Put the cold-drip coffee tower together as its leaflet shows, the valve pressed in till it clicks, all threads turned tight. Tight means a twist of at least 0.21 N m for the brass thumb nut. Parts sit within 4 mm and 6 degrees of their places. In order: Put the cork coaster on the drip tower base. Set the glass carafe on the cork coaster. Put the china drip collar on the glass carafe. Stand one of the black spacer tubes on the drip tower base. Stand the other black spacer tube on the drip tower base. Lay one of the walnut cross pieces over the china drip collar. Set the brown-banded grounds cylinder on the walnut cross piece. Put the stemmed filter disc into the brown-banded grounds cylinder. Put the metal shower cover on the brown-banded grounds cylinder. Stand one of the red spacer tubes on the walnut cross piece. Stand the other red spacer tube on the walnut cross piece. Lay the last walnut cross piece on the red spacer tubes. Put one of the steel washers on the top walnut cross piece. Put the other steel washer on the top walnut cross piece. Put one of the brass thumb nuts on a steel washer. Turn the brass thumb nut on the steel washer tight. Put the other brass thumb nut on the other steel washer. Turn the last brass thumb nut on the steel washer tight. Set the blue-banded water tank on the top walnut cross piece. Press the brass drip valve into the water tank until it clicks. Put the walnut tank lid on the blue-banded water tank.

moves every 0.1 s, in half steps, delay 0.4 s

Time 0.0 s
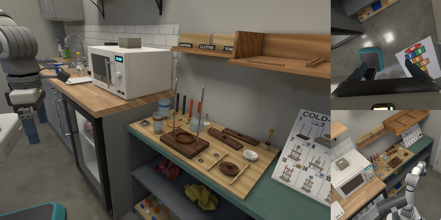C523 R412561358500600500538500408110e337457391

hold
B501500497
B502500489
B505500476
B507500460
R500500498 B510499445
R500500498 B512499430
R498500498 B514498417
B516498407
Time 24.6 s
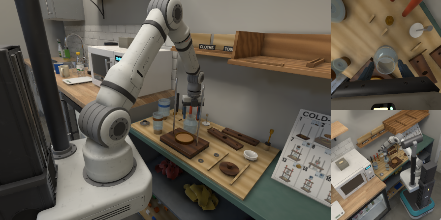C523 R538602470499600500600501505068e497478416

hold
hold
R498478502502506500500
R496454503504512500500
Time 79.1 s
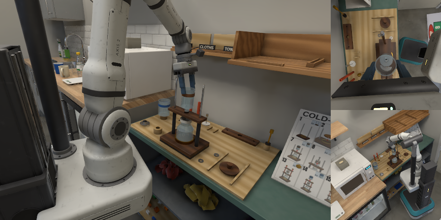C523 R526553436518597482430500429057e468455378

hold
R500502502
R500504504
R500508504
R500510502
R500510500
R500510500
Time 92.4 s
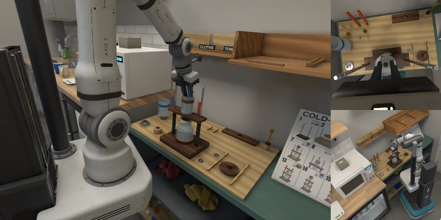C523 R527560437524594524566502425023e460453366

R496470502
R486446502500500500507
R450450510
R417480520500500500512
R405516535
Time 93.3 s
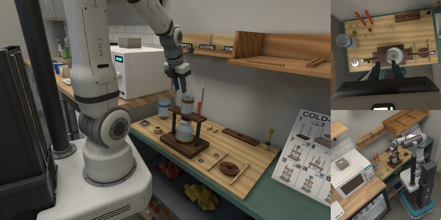C523 R515552440524594524566502425032e455453359

R447580570488494515500
R449580572486494514500
R451582573486492514500
R449582570486492514500
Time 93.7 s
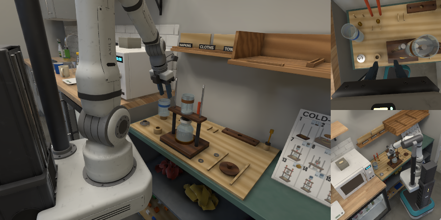C523 R500564451521596521568501427044e459453366

R449582570486492514500
R447580570486494514500
R448580566488494513500
R450580560491496511500
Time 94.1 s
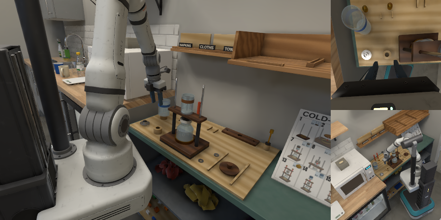C523 R490580465511599512571500430044e465457389

R453578555493496507500
R463570542
R475556527
R488532513
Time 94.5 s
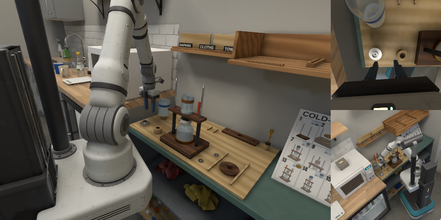C523 R479596478502600502574500433044e466467412

R496512503
hold
R500500500
hold
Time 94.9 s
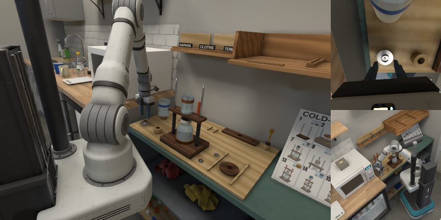C523 R472610485500600500575500434044e465478428

hold
hold
R500518500
R500538500500500502500
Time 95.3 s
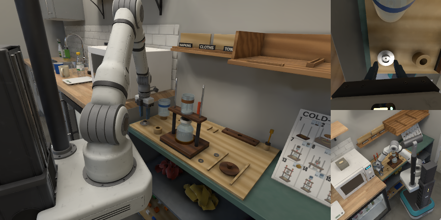C523 R472610486500600500575500434044e465478428

R500546500
R500538500
R500520498
R500508500
R500500500
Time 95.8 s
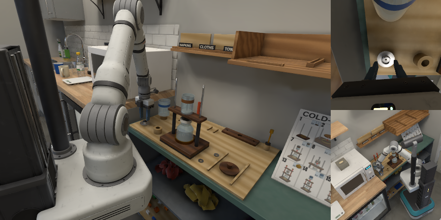C523 R472613486500600500575500434044e465480430

R500500500500500500473
hold
hold
hold
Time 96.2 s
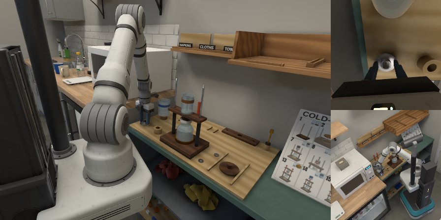C523 R472619486499600500575501434044e466483433

hold
hold
hold
hold
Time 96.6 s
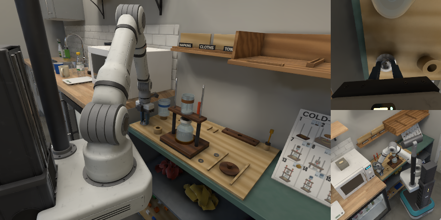C523 R472619486499600500575501434029e466483433

R500480498
R505458495
R514434484
R522424468
R532418453
R537416444
R538418438
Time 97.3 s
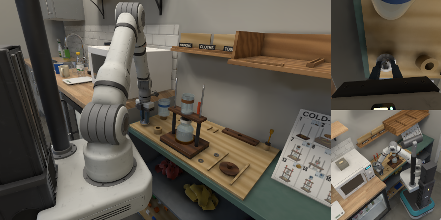C523 R473613485499600500575501434029e466478428

R538422436498502500500
R536424434
R536424432
R536422432
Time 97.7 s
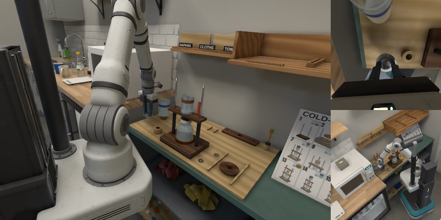C523 R478599477499600500575501434029e467470417

R536422432
R536422432498502500500
R538422434
R542424437
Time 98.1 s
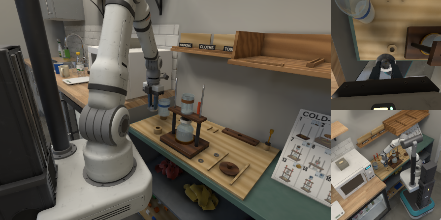C523 R486584465499600500574501433029e468461399

R546424439
R555426444
R566430452
R581444463
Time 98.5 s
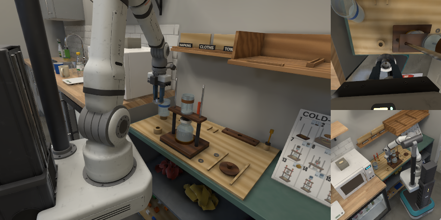C523 R494568451499600500574501432029e465455381

R592458475
R592480487500502498500
R583500496
R559518499
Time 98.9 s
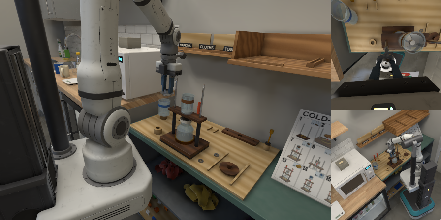C523 R506552439499600500574501432029e461453368

R536526502
R514520502
R504508500
hold
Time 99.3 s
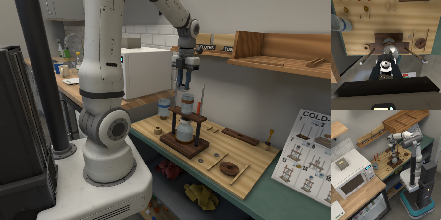C523 R522548437499600500573501432029e465454372

hold
hold
hold
hold
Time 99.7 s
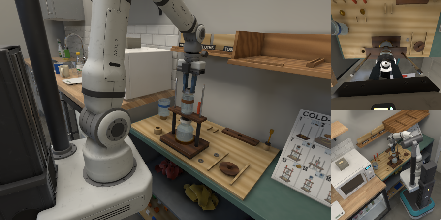C523 R526552437500600500573500432029e469454375

R500502500
R500506498498500502500
R500510498
R500510500
R498510500
R498510500
R500508500
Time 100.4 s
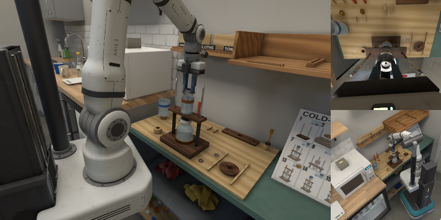C523 R526553437499600499573500432029e470455376

R500504500
hold
hold
hold
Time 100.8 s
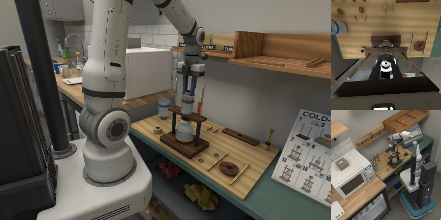C523 R526555437499600499573500432029e470455376

R500502500500500500512
hold
hold
hold
hold
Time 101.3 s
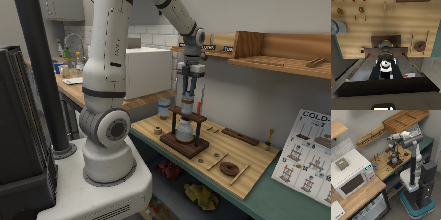C523 R526555437499600499573500432029e470455376

hold
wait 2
R503476508
R508458521500500500497
R518462551502500498500
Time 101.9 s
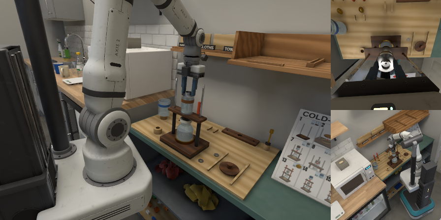C523 R526556437499600499573500432041e470455376

R527486578502502496500
R535514595507508493500
R537532597512512487497
R533546593516516484500
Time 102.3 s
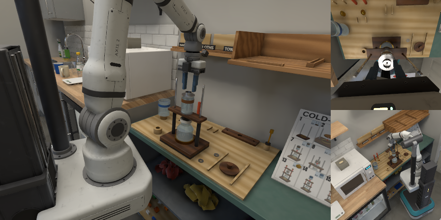C523 R527550440499600499573500432040e470455376

R533552591519516480500
R532558588519518478500
R532558588519518476500
R530558588519518476500
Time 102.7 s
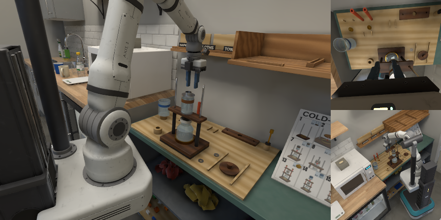C523 R534555461507600506568500427035e478459389

R529556590517518476500
R530554588517518478500
R532552588515516478500
R533554581513514479500
